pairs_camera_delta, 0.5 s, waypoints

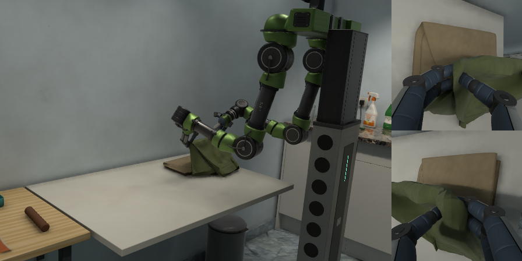R 90 41 2115, -59 81 6, 41 23 88, 5, tips 0 -22 144, 12 0 144, -12 0 146. L -33 62 1973, -9 71 70, 71 -45 54, 2, tips 0 10 143, 12 -8 147, -12 -11 145. Base. Camera 605, 6 -98 -20

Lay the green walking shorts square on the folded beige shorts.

R: position x=-61 y=+52 z=+60 rotation rx=-8.0 ry=+1.8 rz=-10.0 grip=-5 thumb thumb_x=+0 thumb_y=+29 thumb_z=-14 index index_x=+0 index_y=-19 index_z=-11 middle middle_x=+0 middle_y=-23 middle_z=-15 | L: position x=-61 y=+52 z=+59 rotation rx=-7.9 ry=+1.4 rz=-10.0 grip=-2 thumb thumb_x=+0 thumb_y=-26 thumb_z=-16 index index_x=+0 index_y=+24 index_z=-13 middle middle_x=+0 middle_y=+21 middle_z=-11 | base forward=+0 left=+0 turn_left=+0.0
